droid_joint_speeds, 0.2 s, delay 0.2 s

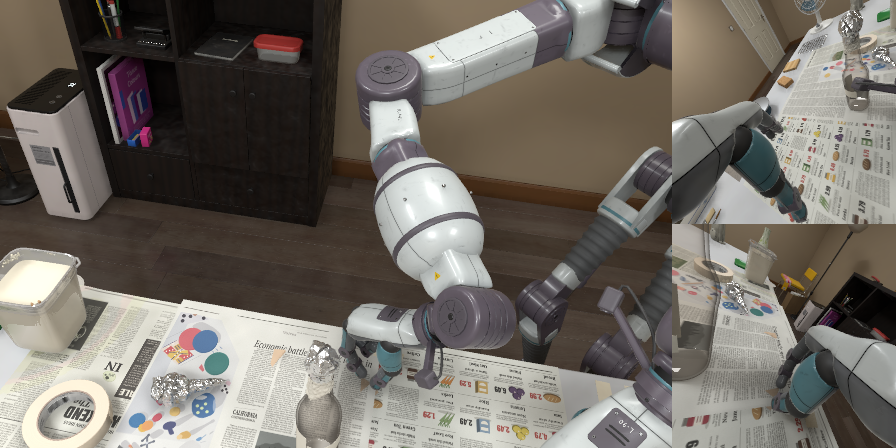R joints 104 20 -97 89 48 -111 145, 761 -71 25, 9 -7 -99, 26 -96 9, 6, tips 21 27 154, 30 52 144, 9 55 93. L joints 60 18 -7 112 17 -102 13, 764 247 175, 0 0 -100, -100 0 0, 119, tips 21 13 152, 30 -130 154, 6 -130 154. Torso joints 406. Camera 1120 289 766, -47 -60 -65, -81 58 5

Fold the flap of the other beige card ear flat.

[0.04, 0.06, 0.02, 0.13, 0.01, 0.04, -0.12, 0.95, 0.000, 0.000, 0.000, 0.000, 0.000, 0.000, 0.000, 0.000, 0.000, 0.00, 0.00, 0.00, 0.01, 0.00, 0.00, 0.00, 0.00, 0.000, 0.000, 0.000, 0.000, 0.000, 0.000, 0.000, 0.000, 0.000, 0.000]
